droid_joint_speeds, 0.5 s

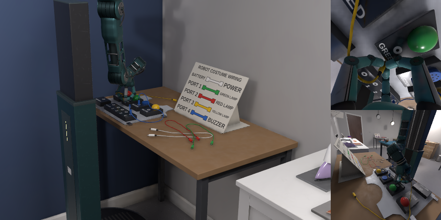R joints -38 4 94 43 -95 104, 274 258 35, -10 0 -100, 51 -86 -5, 8, tips 0 -14 136, 7 4 133, -13 7 136. Torso joints 812. Base. Camera -830 -1921 825, 50 80 -33, 85 -53 0

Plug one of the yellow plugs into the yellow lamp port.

[-0.04, -0.07, 0.26, -0.11, -0.02, 0.05, 1.00, 0.000, 0.009, -0.005, -0.011, -0.005, -0.005, 0.008, 0.002, 0.000, 0.000, 0.000, 0.000, 0.000]
